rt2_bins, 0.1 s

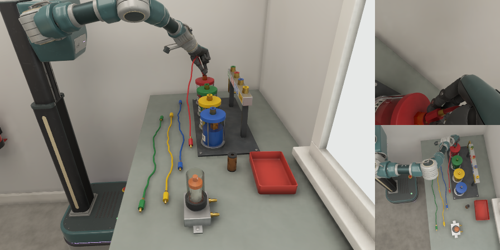R 626 95 978, 40 -14 -91, 27 96 -3, 1, tips 11 35 124, 25 58 127, 5 44 123, -10 43 56, -22 41 51. Base. Camera 539 -1080 1356, 0 87 -49, 100 -2 -5

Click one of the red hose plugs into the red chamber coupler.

0 128 128 128 128 114 129 255 128 128 128 128 128 128 128 128 128 128 128 128 128 128 128 128 128 128
